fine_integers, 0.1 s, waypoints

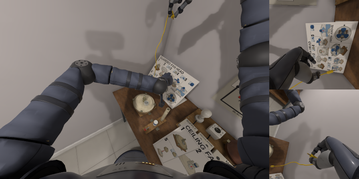R 592 -157 635, 37 11 -92, -7 99 10, 0, tips 15 38 124, 16 59 125, 6 45 63, -11 43 56, -22 42 51. L 560 -175 286, 77 18 -61, -23 97 0, 14, tips 15 -26 124, 15 -68 126, 6 -43 74, -10 -40 66, -21 -39 60. Base. Head 0 50. Camera 127 0 713, 64 0 -77, 0 -100 0
59212,-15659,63488,-723,27542,1503,0,1543,3761,12441,1635,5942,12528,642,4501,6285,-1052,4259,5579,-2193,4166,5117,56020,-17531,28648,-2600,22198,1255,1415,1497,-2623,12431,1525,-6751,12581,625,-4325,7420,-974,-4033,6594,-2113,-3933,5959,0,0,0,13,8710

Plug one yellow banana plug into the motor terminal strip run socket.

59274,-15646,63473,-739,27517,1540,0,1794,5532,11755,1868,4314,11912,637,4508,6285,-1075,4287,5545,-2107,4075,5214,56001,-17515,28713,-2684,22238,1268,1414,1509,-2583,12430,1511,-6800,12573,585,-4348,7458,-976,-4032,6553,-2089,-3937,5965,-1,0,-3,-40,8546
